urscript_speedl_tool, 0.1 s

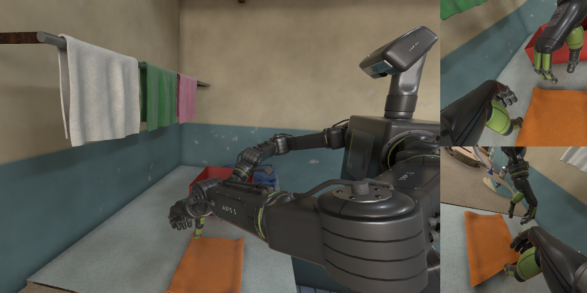R 34 376 669, -9 98 -15, -79 -16 -59, 34, tips 15 22 124, 21 72 125, 4 71 125, -13 72 122, -27 74 109. L -67 367 565, -3 98 21, 57 18 -80, 34, tips 15 -22 124, 21 -71 125, 4 -72 125, -13 -72 122, -28 -74 110. Base. Camera 487, 1 21 98, 100 -4 0

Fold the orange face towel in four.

speedl(in_tool([0.042, -0.020, 0.016, 0.17, -0.03, -0.56]), a=5) # right
rq_move(166) # right
set_thumb([0.000, 0.000, 0.000]) # right
set_index([0.000, 0.000, 0.000]) # right
set_middle([0.000, 0.000, 0.000]) # right
set_ring([0.000, 0.000, 0.000]) # right
set_little([0.000, 0.000, 0.000]) # right
speedl(in_tool([0.079, -0.070, 0.036, -0.14, -0.04, 0.52]), a=5) # left
rq_move(164) # left
set_thumb([0.000, 0.000, 0.000]) # left
set_index([0.000, 0.000, 0.000]) # left
set_middle([0.000, 0.000, 0.000]) # left
set_ring([0.000, 0.000, 0.000]) # left
set_little([0.000, 0.000, 0.000]) # left
set_base([0.000, 0.000, 0.00])
